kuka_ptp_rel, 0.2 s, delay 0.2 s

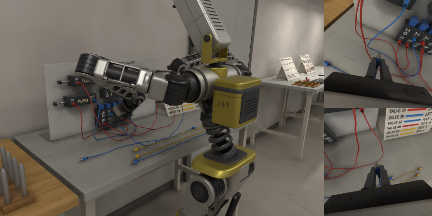R joints 111 42 -107 126 73 -96 89, 422 -199 199, 43 -34 -84, -18 -94 29, 13. L joints 108 39 -128 128 -142 75 -64, 466 181 121, 70 15 -70, 20 -98 -1, 12. Torso joints 442. Base. Camera -539 887 526, 67 -69 -27, -72 -70 2

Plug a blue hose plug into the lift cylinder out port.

R: PTP_REL {A1 -1.28, A2 -3.63, A3 -0.51, A4 -3.78, A5 -4.97, A6 2.68, A7 -3.94}
R: GRIP(0.0)
L: PTP_REL {A1 -3.21, A2 -7.84, A3 3.24, A4 -4.98, A5 1.73, A6 0.50, A7 1.01}
L: GRIP(0.0)
